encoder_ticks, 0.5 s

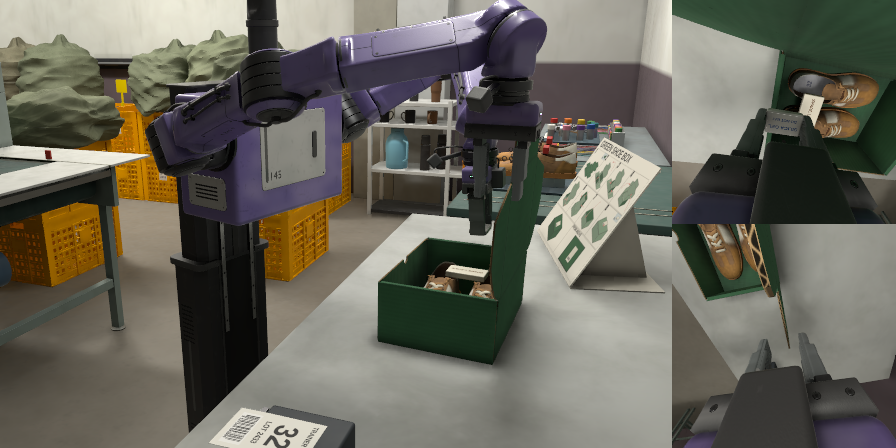R joints 115 12 73 43 -22 -124 -29, 634 -139 308, 0 0 -100, 98 22 0, 41. L joints 130 36 50 110 -45 -80 94, 480 153 160, 7 3 -100, 22 -98 -1, 49. Torso joints 719. Base. Camera 982 -964 508, -59 76 -28, 79 61 -1
3352,2182,2875,2538,1803,633,1715,41,3526,2457,2616,3297,1538,1136,3119,49,719,0,0,2048

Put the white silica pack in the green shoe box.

3352,2182,2875,2537,1803,633,1714,41,3433,2335,2623,3235,1479,1232,3159,44,719,0,0,2048
